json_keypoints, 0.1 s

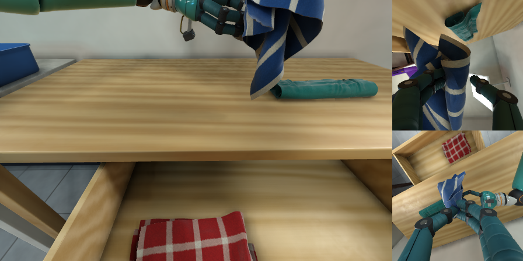R 513 -96 1162, -1 0 -100, 37 93 -1, 0, tips 0 -7 145, 12 4 146, -12 4 146. L 591 -103 959, -20 -95 -22, 91 -27 32, 46, tips 0 32 146, 12 -31 146, -12 -31 147. Base. Head 0 38. Camera 188 0 972, 79 0 -61, 0 -100 0
{"right": {"points": [514.9, -95.9, 1282.3, 509.7, -105.4, 1162.3, 517.1, -86.8, 1162.2], "thumb": [0.0, -6.6, 144.9], "index": [11.5, 4.4, 146.4], "middle": [-11.5, 3.8, 145.7]}, "left": {"points": [615.0, 11.7, 985.5, 620.6, -111.6, 969.6, 560.7, -94.0, 948.4], "thumb": [0.0, 31.9, 145.7], "index": [11.5, -31.3, 146.4], "middle": [-11.5, -30.9, 146.8]}, "base": [0.0, 0.0, 0.000], "head": [0.001, 0.661]}

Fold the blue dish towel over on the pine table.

{"right": {"points": [515.0, -96.1, 1282.4, 509.9, -105.6, 1162.5, 517.3, -87.0, 1162.4], "thumb": [0.0, 11.0, 135.0], "index": [11.5, -10.1, 139.5], "middle": [-11.5, -8.0, 139.9]}, "left": {"points": [614.0, 10.6, 985.9, 615.5, -111.5, 968.2, 563.8, -96.1, 949.8], "thumb": [0.0, 26.9, 145.7], "index": [11.5, -26.3, 146.4], "middle": [-11.5, -25.9, 146.8]}, "base": [0.1, 0.1, 0.000]}
